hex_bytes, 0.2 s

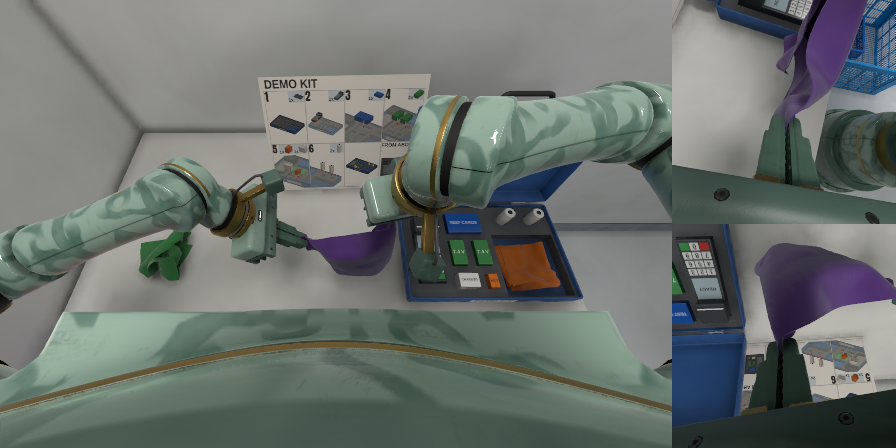R 84 356 197, -5 96 27, -98 1 -21, 2. L -67 440 191, 61 79 5, 8 0 -100, 2. Base. Head 0 63. Camera 671, 0 89 45, 100 0 0

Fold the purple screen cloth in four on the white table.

8298048278747C79D1F617E280E792806751817FFD800800800800800
